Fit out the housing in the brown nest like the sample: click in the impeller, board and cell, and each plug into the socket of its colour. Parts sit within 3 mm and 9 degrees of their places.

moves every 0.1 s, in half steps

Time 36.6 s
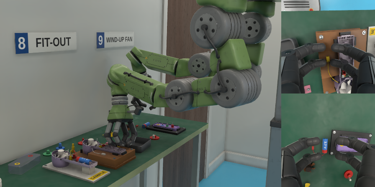C511 R515593641523596514590484460028t518478631i518522631m482522630r482478631e567536593 L489604539506595469440479423009t518513631i518487631m482489630r482512631e539549503

Lm500498501
Lt500497500i500503500m500501501r500497500
Lt500495500i500505500m500504501r500495500
Lt500495500i500505500r500495500
Lt500496500i500505500m500504501r500495500
Lt500496500i500505500m500499500r500499499
Lt500501499i500501499m500501499r500497498
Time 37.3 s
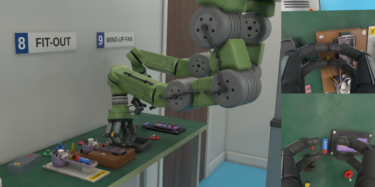C511 R515593641523596514590484460028t518478631i518522631m482522630r482478631e567536593 L489604539506595469440479423000t518507631i518493631m482492631r482509632e539549503

L500502497t500499498i500504497m500504497r500494496
L499498498502506499500t500500499i500502498m500504499r500495498
L496496498502516499500t500497498i500505497m500506497r500493496
L492492499502534496500t500499500i500501499m500504499r500496498
L487490500504550492500
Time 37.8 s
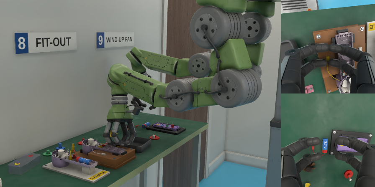C511 R515593641523596514590484460028t518478631i518522631m482522630r482478631e567536593 L488604539504595470431481430000t518507630i518494630m482491631r482509631e539549503

L483492500504560492500i500501499
L481496501504564492500
L480498503503564490500
L479498505503564490500
L479496505501564492500
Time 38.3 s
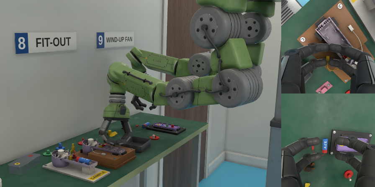C511 R515593640523596514590484460028t518478631i518522631m482522630r482478631e567536593 L482603540496596473403490477000t518507630i518494630m482491631r482509631e539547502

L479498505498564491500
L480498507498562491500
L480498510497562492500
L483502507498554494500
L488506507498544494500
